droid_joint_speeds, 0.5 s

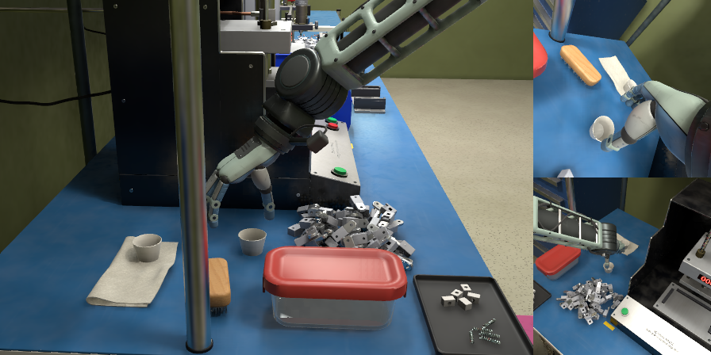R joints 10 8 -3 121 48 25 -72, 803 -127 59, 1 -2 -100, 94 33 1, 71, tips 13 -3 105, 18 81 105, 3 81 105, -10 81 102, -23 82 89. Camera 722 669 434, 5 -93 -37, -100 -6 0

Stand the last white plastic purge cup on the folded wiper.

[0.05, -0.02, 0.00, 0.04, 0.09, 0.08, -0.15, 0.11, 0.000, 0.000, 0.000, 0.000, 0.000, 0.000, 0.000, 0.000, 0.000, 0.000, 0.000, 0.000, 0.000, 0.000, 0.000]
